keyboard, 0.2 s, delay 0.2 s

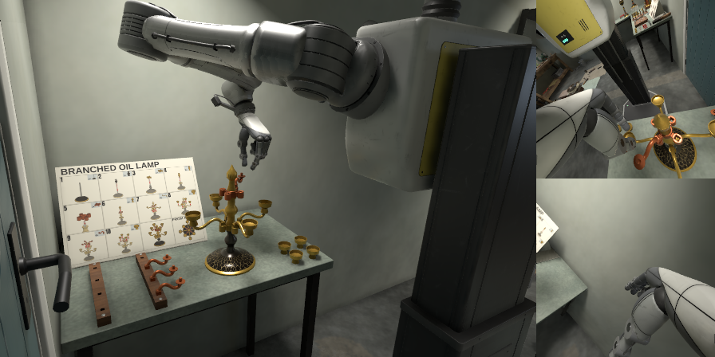R 248 55 1238, 6 100 3, -69 2 72, 104, tips 9 -10 133, 25 112 135, 7 113 135, -11 113 131. L -45 239 958, -14 99 0, -79 -11 60, 7, tips 16 -34 134, 17 -66 136, 7 -47 73, -11 -44 67. Base. Camera 543, 1 28 96, 100 -5 0

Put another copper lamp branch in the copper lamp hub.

R> s1 L> r1 s1
